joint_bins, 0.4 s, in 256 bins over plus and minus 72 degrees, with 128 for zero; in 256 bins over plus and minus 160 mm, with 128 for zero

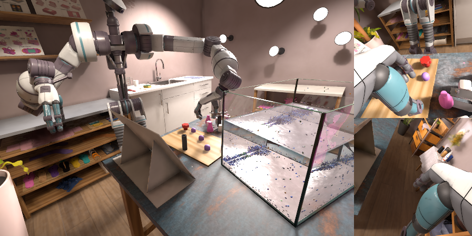R joints -2 44 14 140 38 -87 25, 447 -362 251, 0 0 -100, 100 0 0, 119, tips 21 -14 152, 30 130 154, 6 130 155. L joints 89 59 -105 88 121 -84 -107, 525 373 137, -14 9 -99, 65 76 -3, 57, tips 21 -20 154, 30 -98 155, 6 -97 155. Torso joints 553. Camera 1262 -199 470, -84 42 -34, 47 88 -7

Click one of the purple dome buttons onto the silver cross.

128 128 128 128 128 128 128 255 128 128 128 128 128 128 128 128 128 122 129 130 133 131 155 142 91 128 124 128 128 132 128 128 130 128 128
